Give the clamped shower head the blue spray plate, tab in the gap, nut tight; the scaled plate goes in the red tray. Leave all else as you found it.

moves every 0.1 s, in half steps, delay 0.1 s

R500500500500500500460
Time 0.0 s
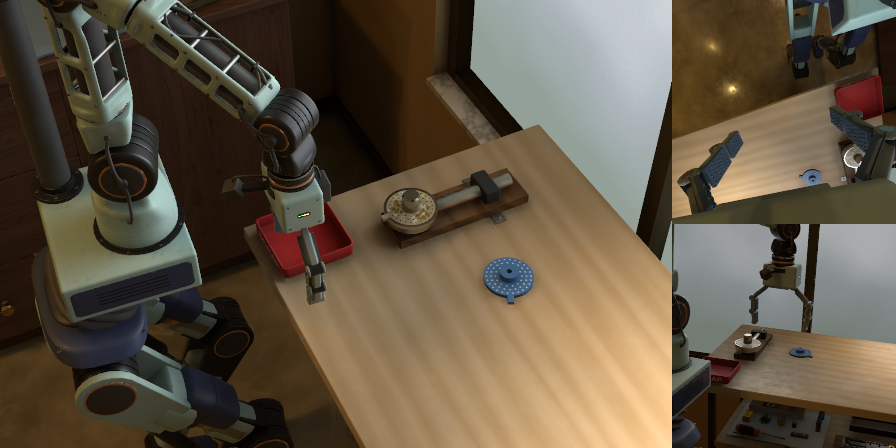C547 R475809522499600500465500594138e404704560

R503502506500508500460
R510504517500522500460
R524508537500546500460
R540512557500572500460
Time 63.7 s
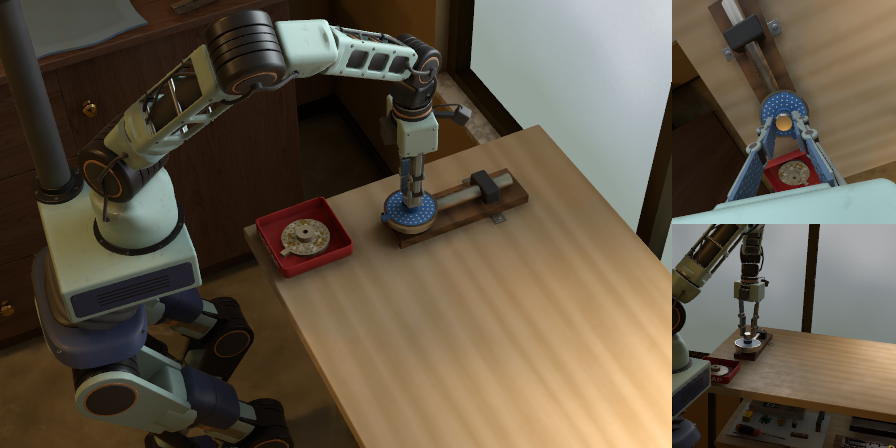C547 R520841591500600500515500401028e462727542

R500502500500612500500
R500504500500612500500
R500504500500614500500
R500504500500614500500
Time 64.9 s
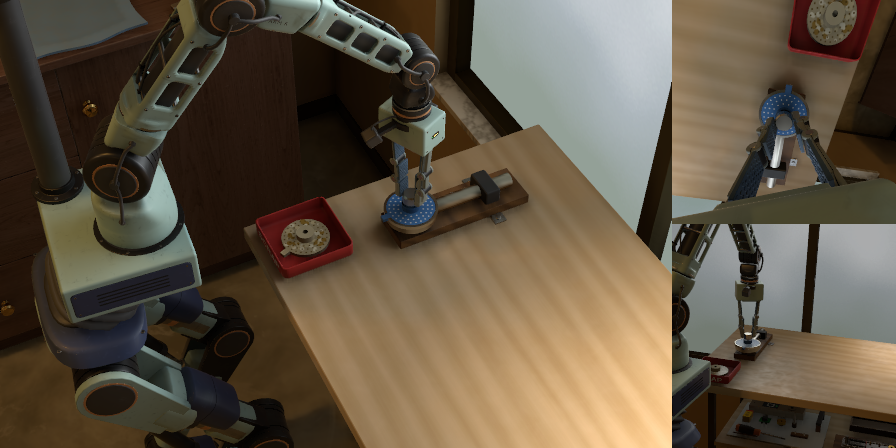C547 R520841591500600500432500573028e455718564

R500502500500612500500
R500502500502612500500
R500502500502614500500
R500502500500614500500
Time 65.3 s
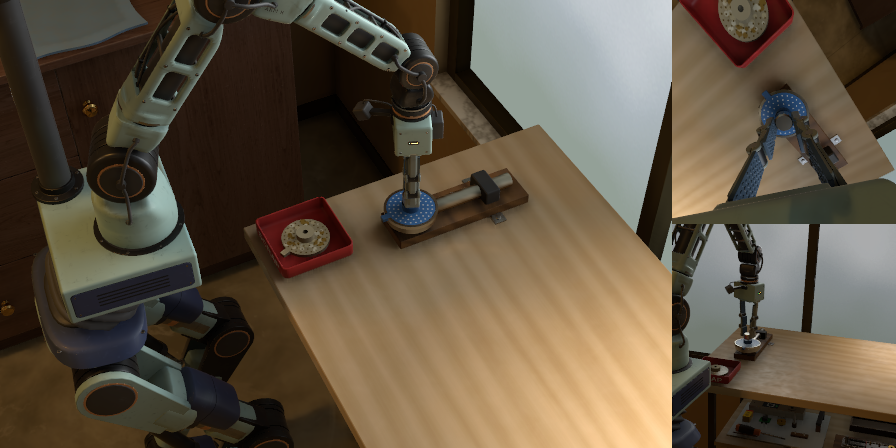C547 R520841591500600500508500600028e453717570

R500500500500614500500
R500500500502614500500
R500500500502614500500
R500500500500612500500
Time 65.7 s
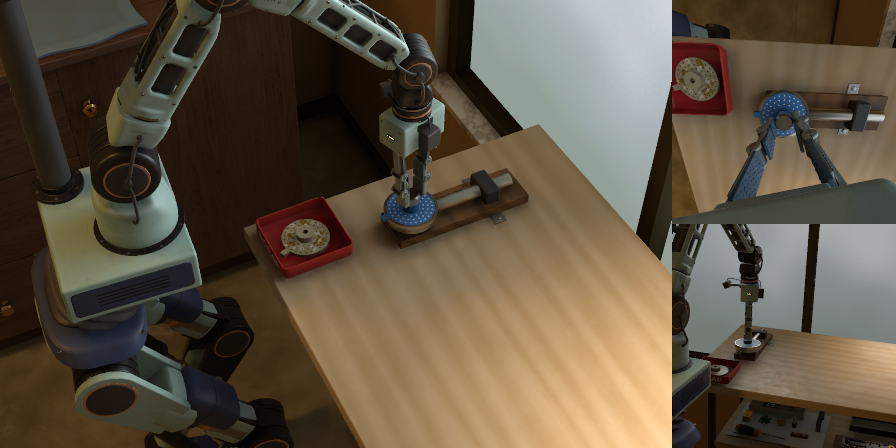C547 R520841591500600500580500560028e452717576

R500500500500612500500e496500520
R500500500500612498500
R500498500500614498500
R500498500502614500500
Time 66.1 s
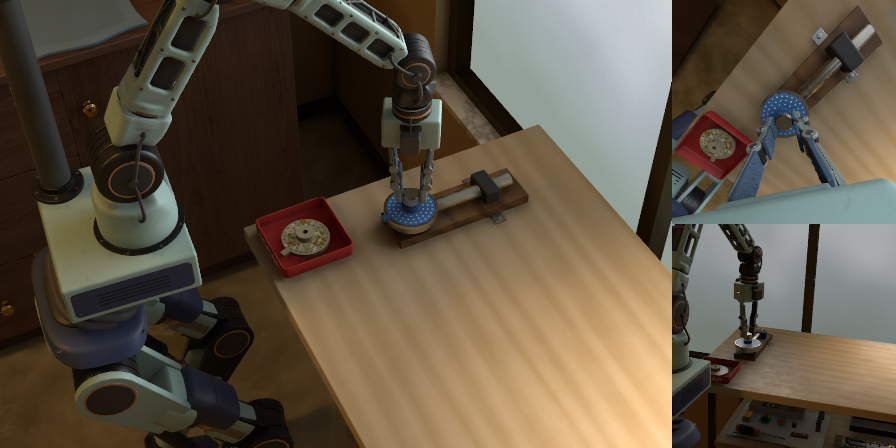C547 R520842591500600500598500480028e451717580

R500498500502614500500
R500498500500614500500
R500500500500608500500
R500500500500588500500
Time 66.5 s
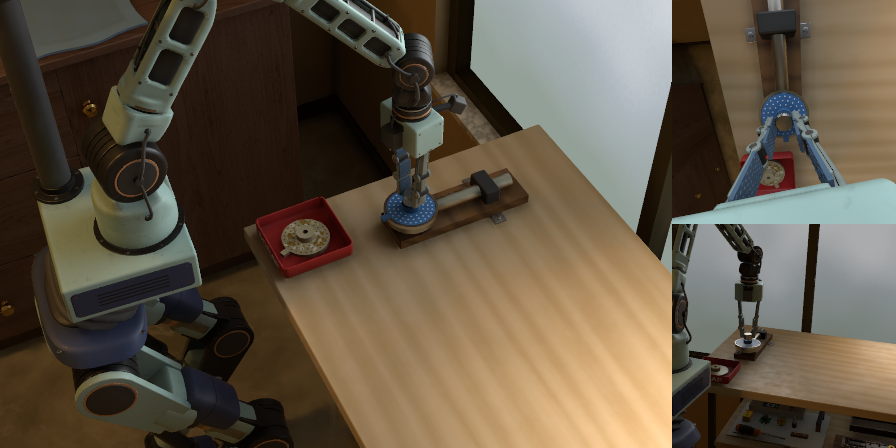C547 R520842592500600500550500414028e450718586

R500500500500564500500e495506526
R500500500500534500500
hold
R500500500500502500500
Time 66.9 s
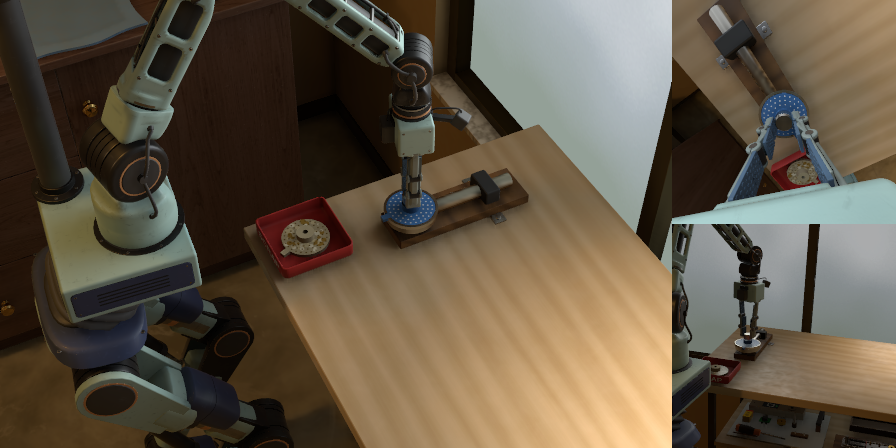C547 R520842592500600500513500401028e449719591

hold
hold
R500500500500492500513
R500500500500478500500
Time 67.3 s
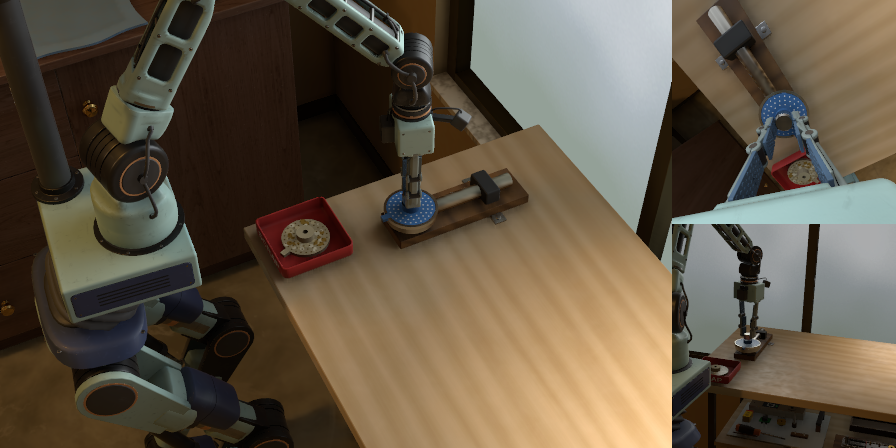C547 R520842592500600500513500401029e449719591

R500500500500440500500
R500500500500404500500
R500500498498386500500
R500498498498382500500
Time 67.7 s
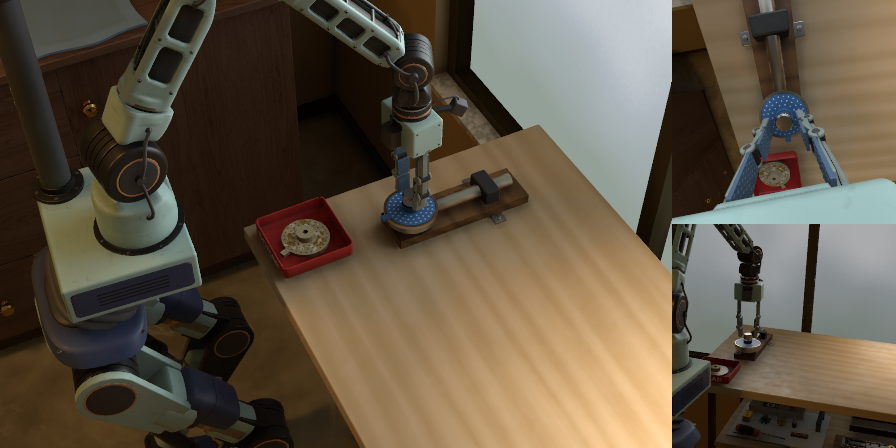C547 R520842591500600500561500421042e449718588

R500500500500382500500
R500500500500382500500
R500500500500382500500
R500500500498382500500
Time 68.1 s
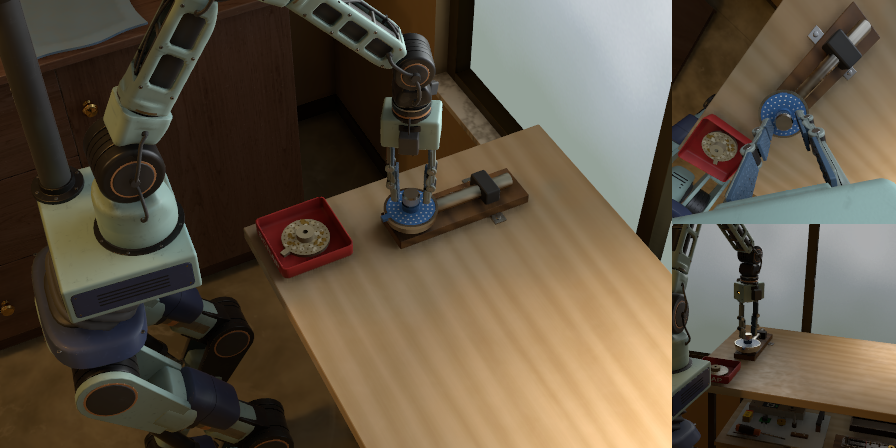C547 R520841591500600500600500497042e450717582

R502502500498384500500
R500502502500382500500
R500500500500382500500
R500500500500382500500
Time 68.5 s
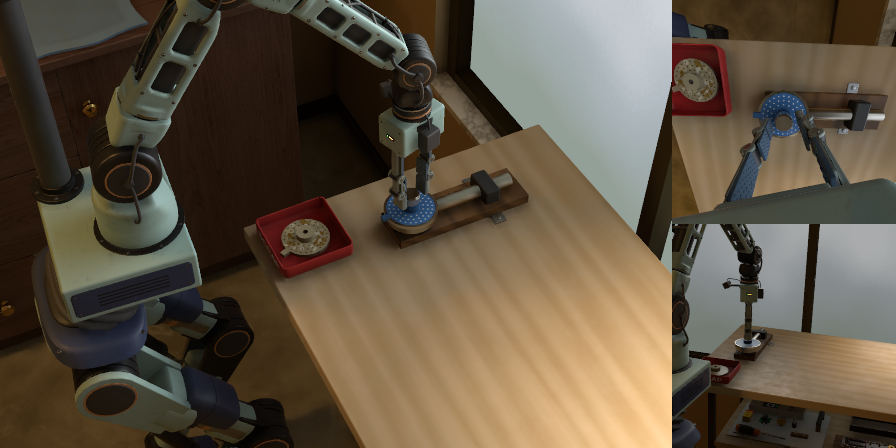C547 R520842591500600500566500575042e452717577

R500500500498384500500
R500502500498382500500
R500502500498382500500
R500500500500384500500
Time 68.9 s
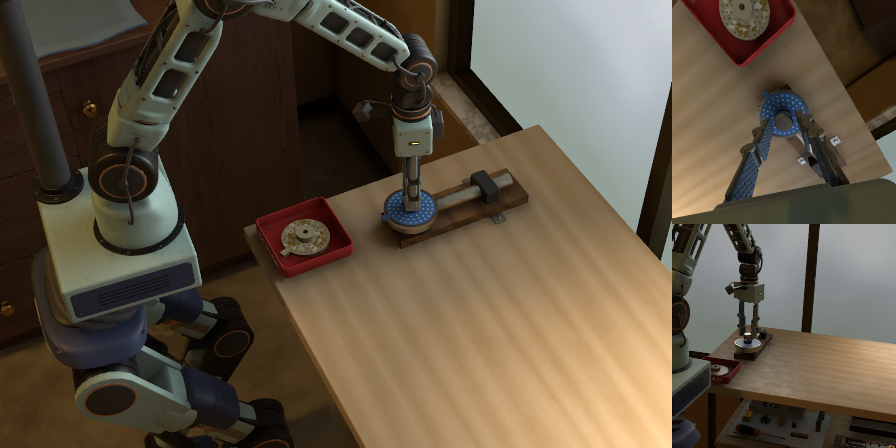C547 R520842591501600500485500599042e453717572

R500500500500382502500
R500500500498384500500
R500500500498384500500
R498500500500382500500e510506463
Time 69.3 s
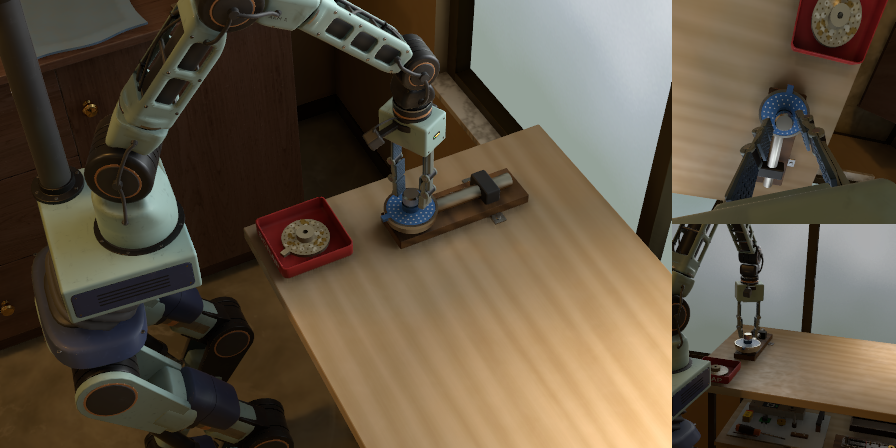C547 R520842591500600500414500552042e455718566

R500500498500384500500
R500500498500384500500
R500500502498384500500
R500500500498382500500
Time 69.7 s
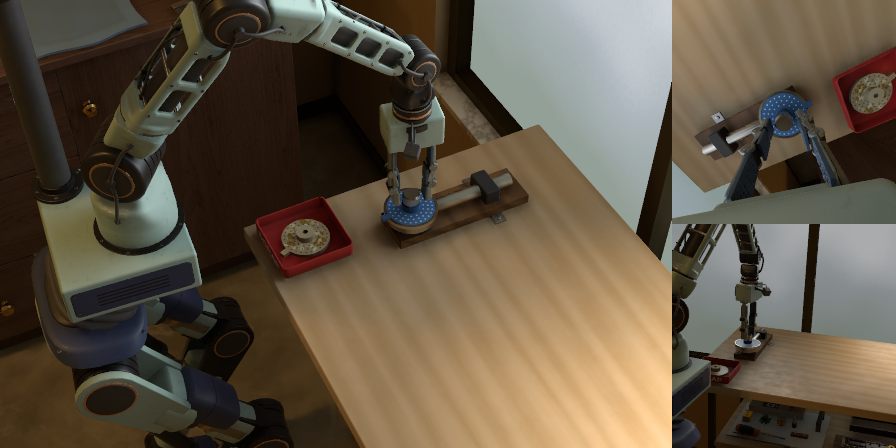C547 R520842591500600500405500468042e456719559

R500500500500382500500
R500500500500384500500
R500500500500382500500
R500500500500382500500
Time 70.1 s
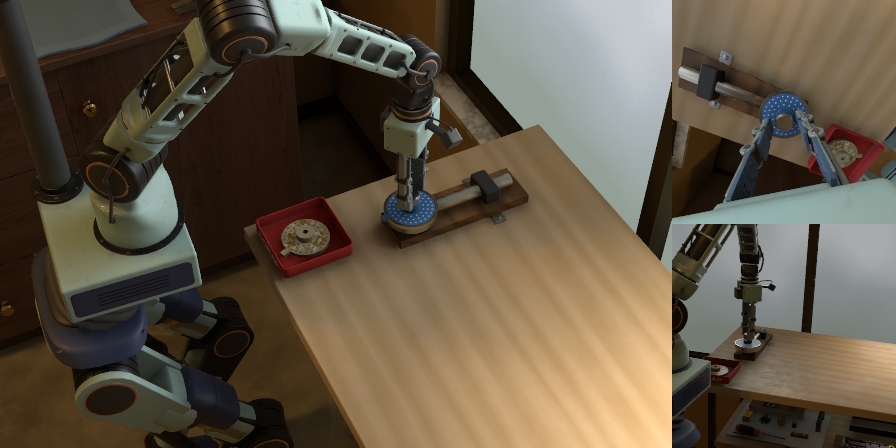C547 R520842591500600500464500407042e459722552

R500500500500380500500
R500500500500388500483e513524457
R500500500500418500500e513526457
R500500500500452500500e512524463
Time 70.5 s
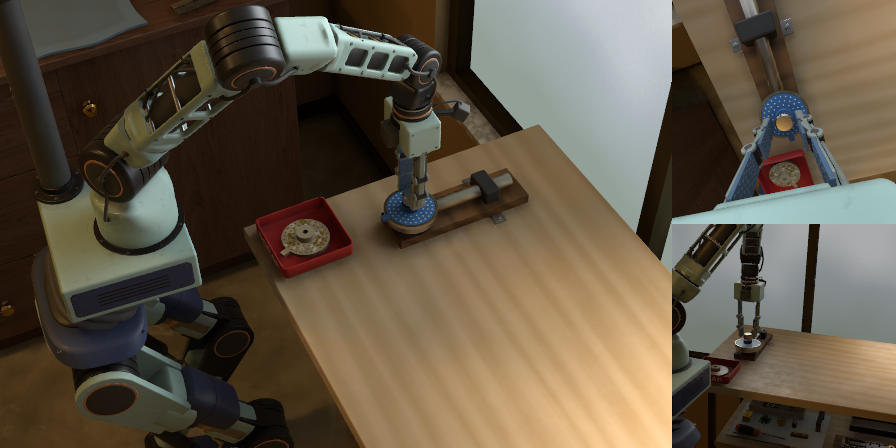C547 R520842591500600500545500411035e461726543

R500500500500478500500
hold
R500500500500500500494
hold
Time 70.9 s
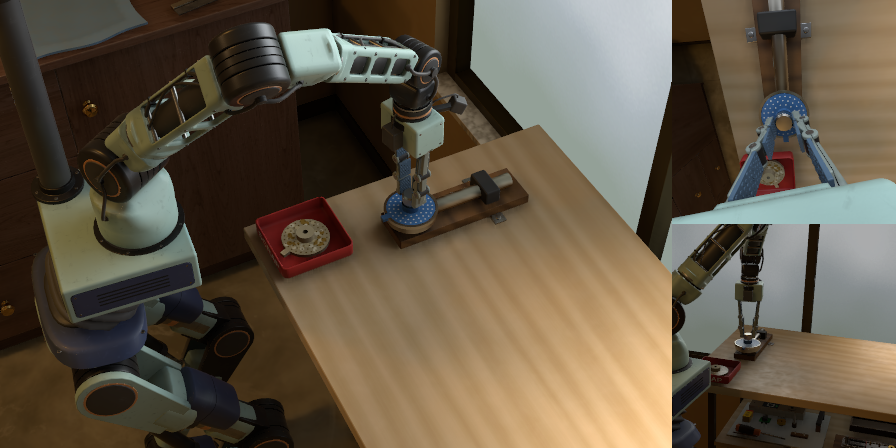C547 R520841591500600500558500419029e463729539

R500500500500504500500
R500500500500522500500
R500500500500548500500
R500500500500578500500
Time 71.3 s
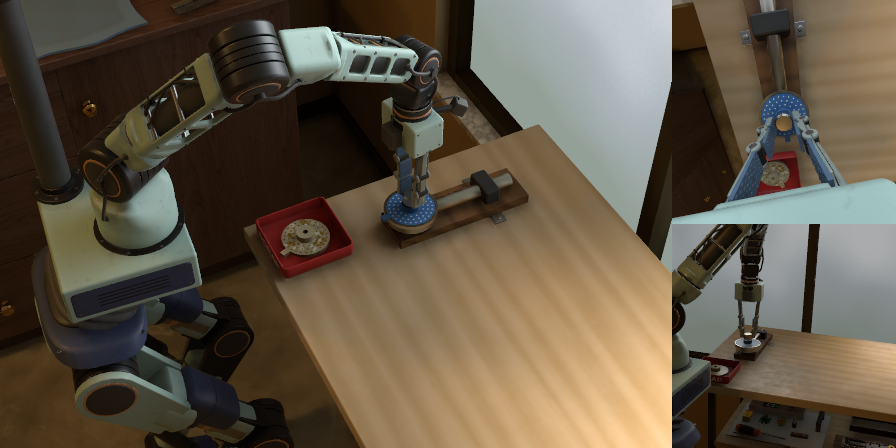C547 R520841591500600500548500412029e463729539

R500500500500600500500
R500500500500610500500
R500502500500614500500
R500502500500614500500
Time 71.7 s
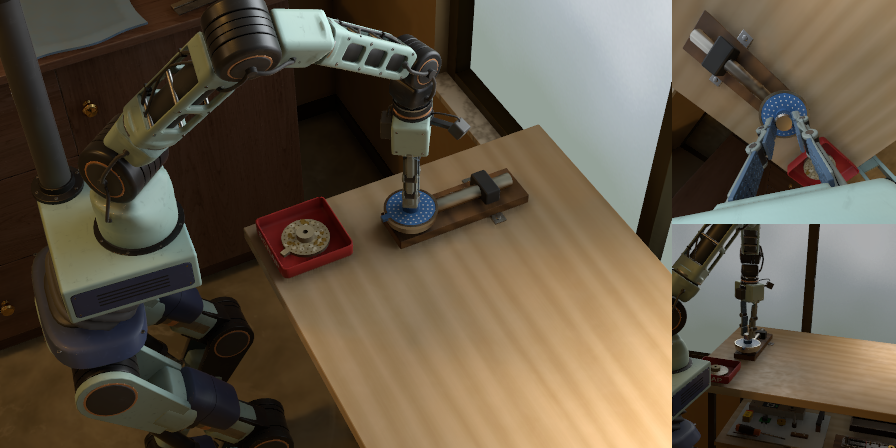C547 R520842591500600500477500403029e460724546

R500502500500614500500e491486529
R500502500502612500500
R500502500502614500500
R500502500500614500500
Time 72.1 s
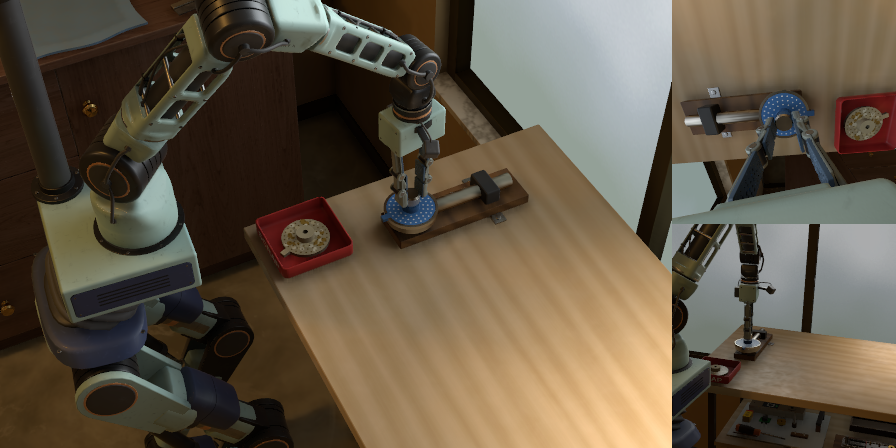C547 R520842591500600500412500453029e458721553

R500502500500614500500
R500502500500614500500
R500502500500612500500
R500502500500614500500
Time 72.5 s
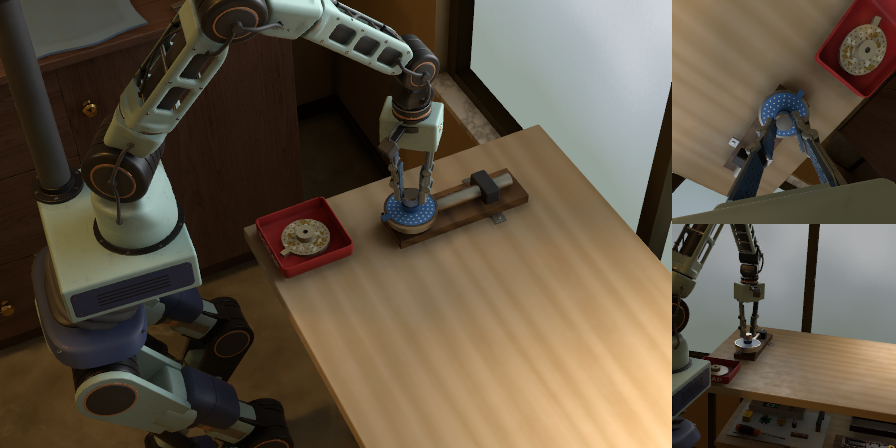C547 R520842591500600500407500536029e456719561

R500502500500614500500
R500502500502612500500
R500502500502614500500
R500502500502614500500
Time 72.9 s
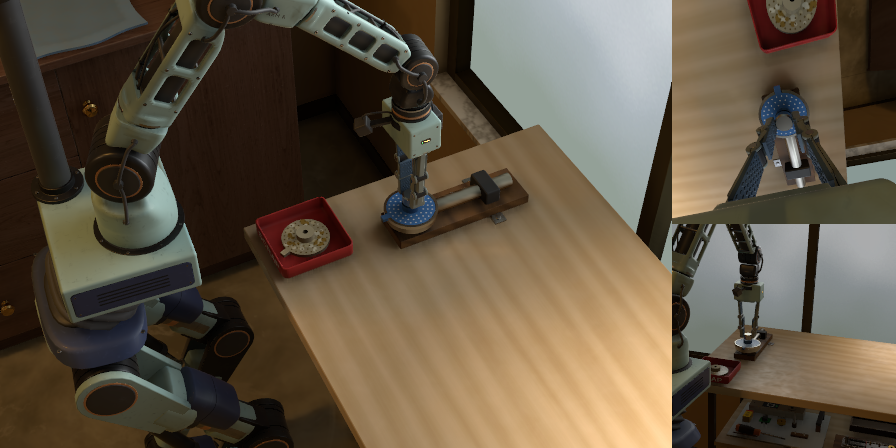C547 R520842591501600500465500594029e454718567

R502502500500612502500
R502502500502614502500e498500520
R500500500502612500500
R500500500500612498500
